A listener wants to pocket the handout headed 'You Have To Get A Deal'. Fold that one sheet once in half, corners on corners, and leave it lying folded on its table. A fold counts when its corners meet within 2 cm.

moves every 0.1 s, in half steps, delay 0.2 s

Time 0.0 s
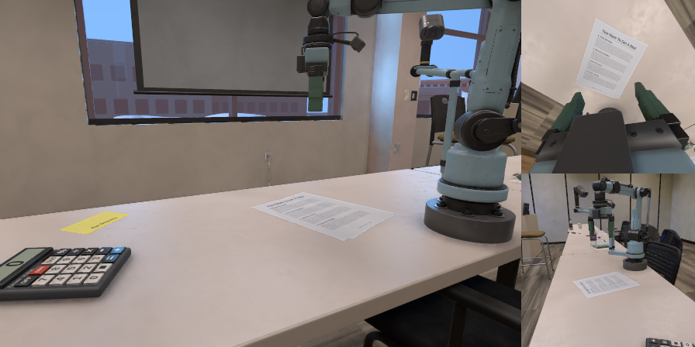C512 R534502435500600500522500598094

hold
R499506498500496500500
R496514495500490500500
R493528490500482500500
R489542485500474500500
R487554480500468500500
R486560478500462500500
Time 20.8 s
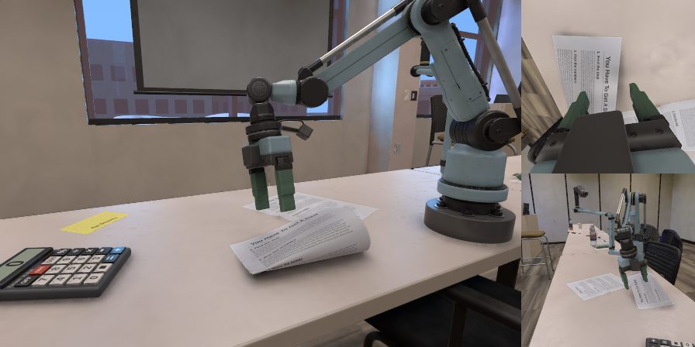C512 R508548390513597480449524583076

hold
hold
hold
hold
hold
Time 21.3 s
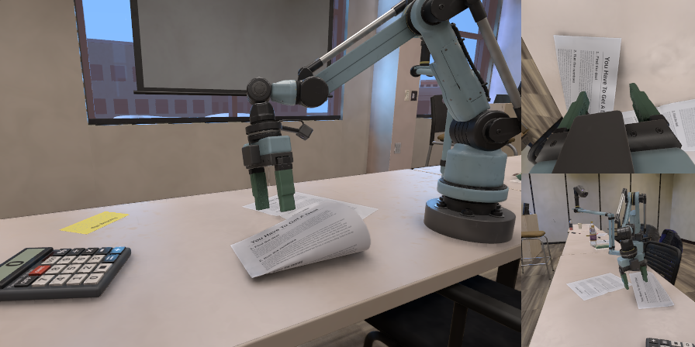C512 R508548390513597480449524583076

hold
hold
R505502487503504503493
R510502474508510503478
R517502458514518507500
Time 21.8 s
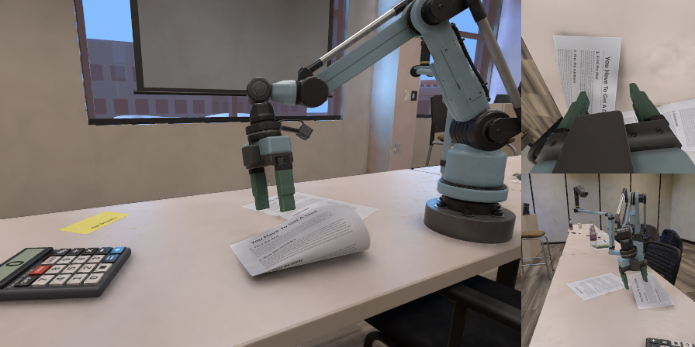C512 R508548389513597480450523583076

R520502446518526507463
R525502437521530508500
R524502435521528508471
R522508431519524509500
R518514431514518507476
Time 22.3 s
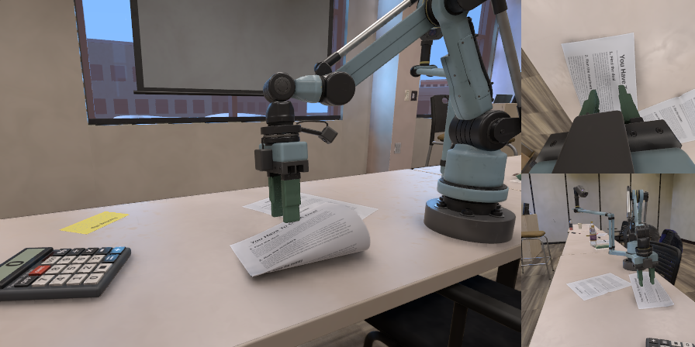C512 R514549376504600494467507594024

R510520437506512504500
R503522446
R501526462
R501528478
R503528488
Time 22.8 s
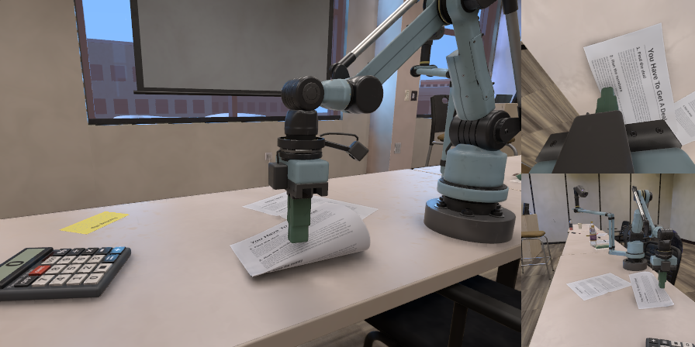C512 R516553362500600500475500597000

R502528490
R502530490
R502530490
R501524493
R500518496
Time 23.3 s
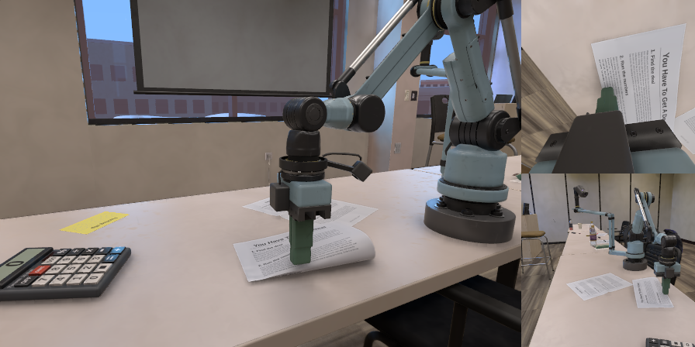C512 R517561359500600500475500597000

R499512498
hold
R500502500
hold
R500494500
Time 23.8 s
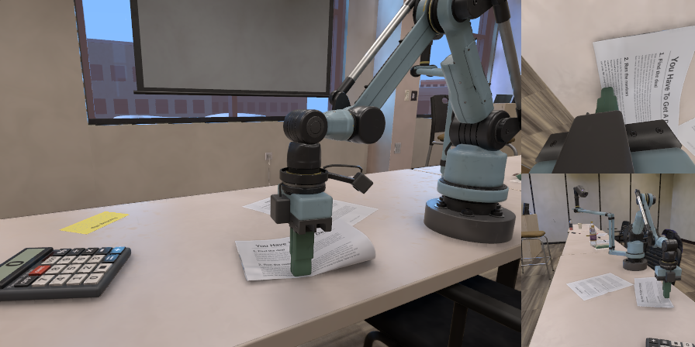C512 R517563359500600499475500597000

R501482502
R503468503
R509456507
R522448515
R533446521
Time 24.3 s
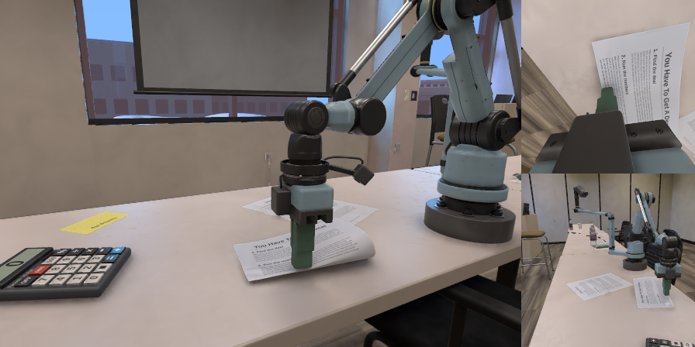C512 R518558359500600499475500597000

R543456525
R546468526
R532484519
hold
hold
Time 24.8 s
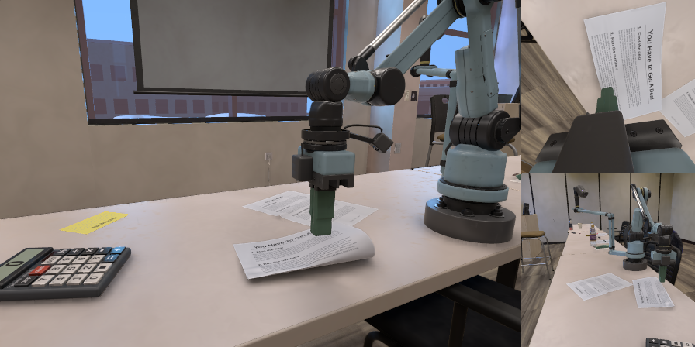C512 R527548365500600499475501597000

hold
R513504501
R528506503502500499500
R548512505
R560516507
R560516507
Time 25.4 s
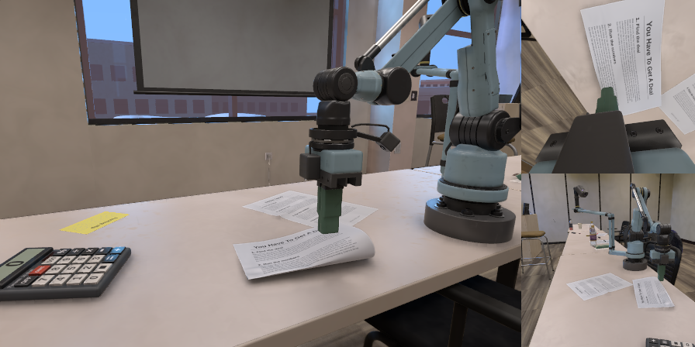C512 R530549365500600500475500597000

R550514504
R534518503
R523524499
R512528497
R506528493
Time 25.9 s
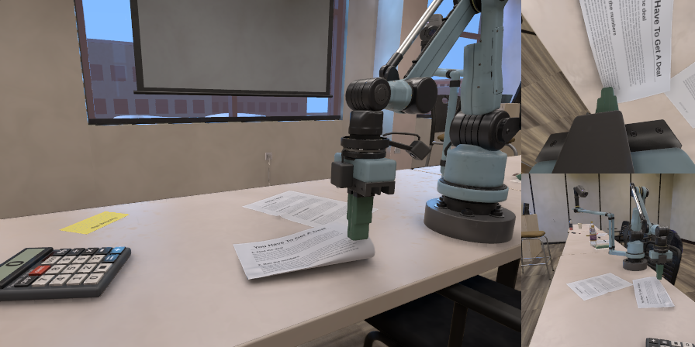C512 R542553367500600500475500597000

R501530493
R501534493
R500528496
R501520497
R501512497
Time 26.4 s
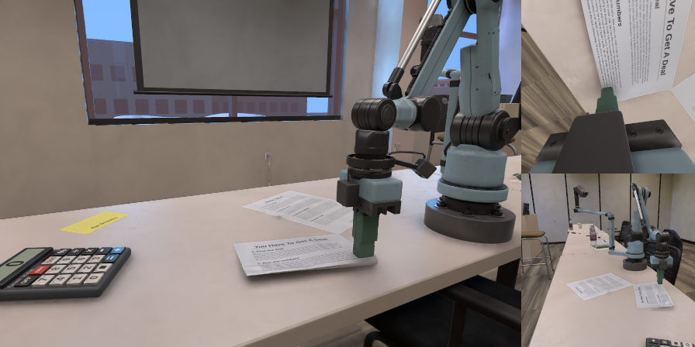C512 R543561365500600500475500597000

hold
hold
hold
R500492500
R498482501
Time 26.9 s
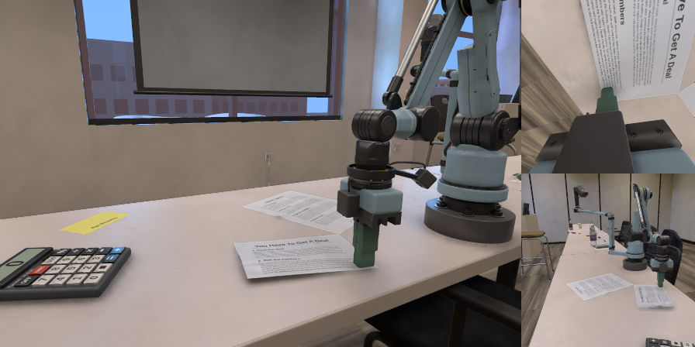C512 R543563365500600500475500597000

R496468502
R493456503
R481446506
R466444508
R454448509
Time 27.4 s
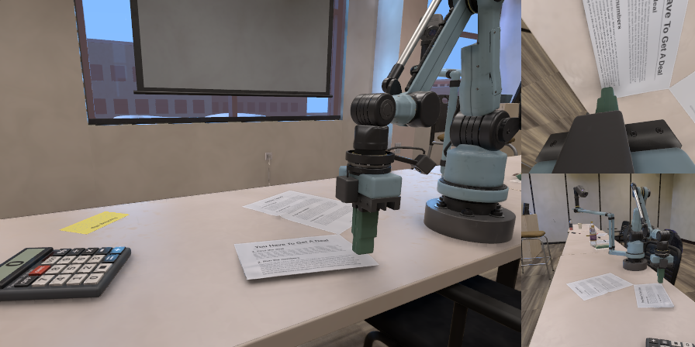C512 R542555365500600500475500597000

R451456508
R466474506
hold
hold
hold
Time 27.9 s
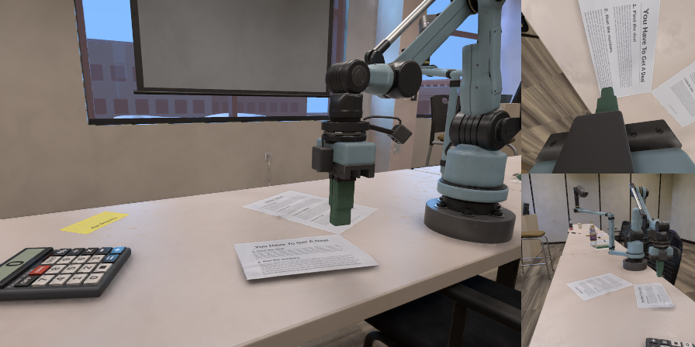C512 R533546367500600500475500597000

R501484508500500500515
R505464515500500500540
R507438525500500500540
R508422534500500500540
R508412538500500500540
R508412538500500500540
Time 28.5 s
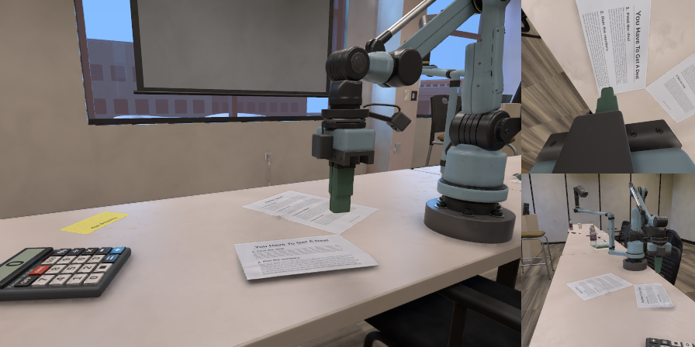C512 R534538370500600500475500597004

R507428532501500502540
R505450522501500502540
R503474512500500500540
hold
hold
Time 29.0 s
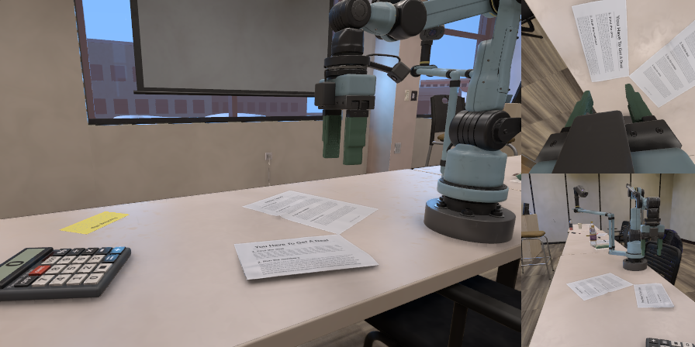C512 R535521378499600500475500597076

hold
hold
hold
hold
hold
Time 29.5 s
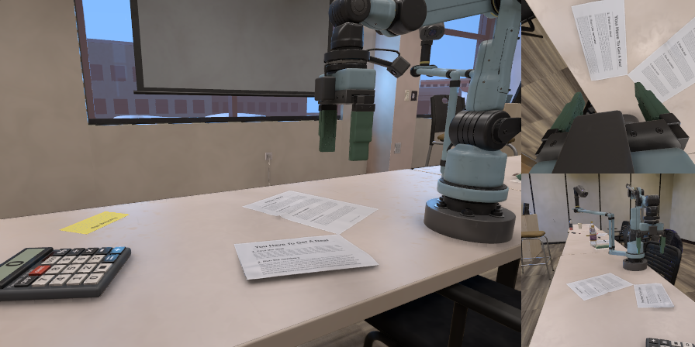C512 R535520378500600500475500597094

hold
hold
hold
hold
hold
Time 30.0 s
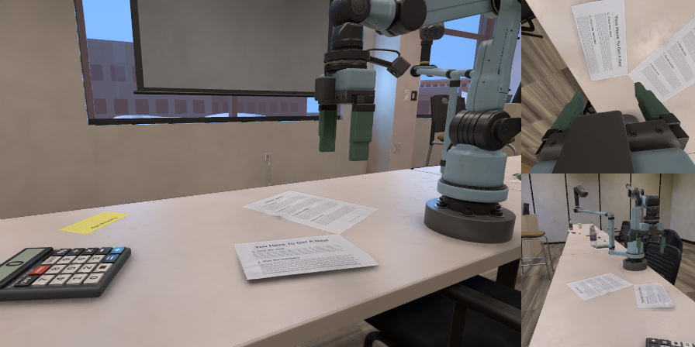C512 R535520378500600500475500597094

done
